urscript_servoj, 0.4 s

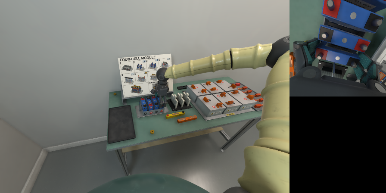R joints 122 43 47 111 -75 -64 -38, 697 -222 73, 0 -1 -100, 100 7 0, 100. Torso joints 620. Base. Camera 134 -14 627, 75 -12 -65, -16 -99 0
servoj([2.1293, 0.7564, 0.8116, 1.9437, -1.3084, -1.1221, -0.6649])
rq_move(28)
set_torso([0.620])
set_base([0.000, 0.000, 0.0000])

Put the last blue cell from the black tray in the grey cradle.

servoj([2.1297, 0.7548, 0.8099, 1.9457, -1.3156, -1.1167, -0.6592])
rq_move(0)
set_base([0.000, 0.000, 0.0004])
